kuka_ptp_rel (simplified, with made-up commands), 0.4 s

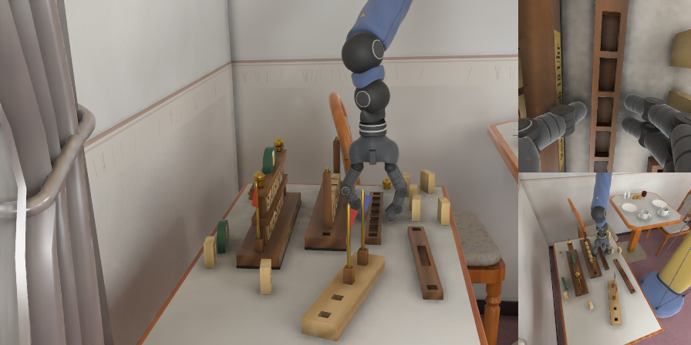R joints 81 61 -123 105 -52 -13 -31, 574 -462 24, -3 1 -100, -95 32 3, 45, tips 0 -34 177, 15 33 178, -15 33 178. Torso joints 862. Base. Camera 978 854 541, -10 -95 -29, -99 12 -5

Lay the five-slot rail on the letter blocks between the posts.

PTP_REL {A1 0.13, A2 0.00, A3 -0.12, A4 0.03, A5 0.01, A6 0.04, A7 0.03}
GRIP(35.3)
SET_thumb({thumb_x 0.0, thumb_y 6.3, thumb_z -0.1})
SET_index({index_x 0.0, index_y -5.1, index_z 0.1})
SET_middle({middle_x 0.0, middle_y -4.1, middle_z 1.1})
